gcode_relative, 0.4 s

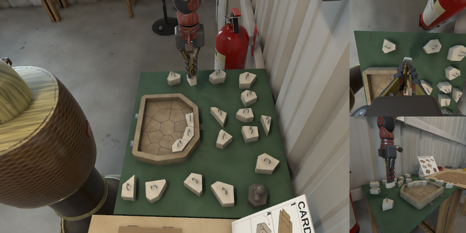R 603 123 113, 0 0 -100, 98 -22 0, 3. Base. Camera 436 -567 780, 7 60 -80, 97 -23 -9

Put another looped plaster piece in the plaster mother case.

G91 G1 X-15.9 Y-32.2 Z0.1 A-0.3 B-0.2 C-43.8 S0.0
